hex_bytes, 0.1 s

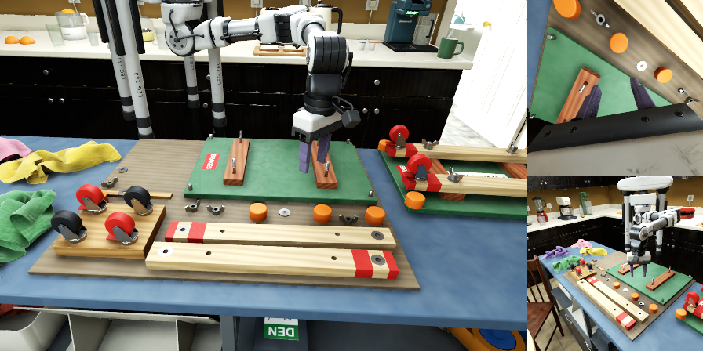R 115 341 598, -1 100 1, -71 0 -70, 52. Base. Camera 1263, 1 54 84, 100 -2 0

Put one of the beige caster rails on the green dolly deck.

85291B8018037F867F866800800800
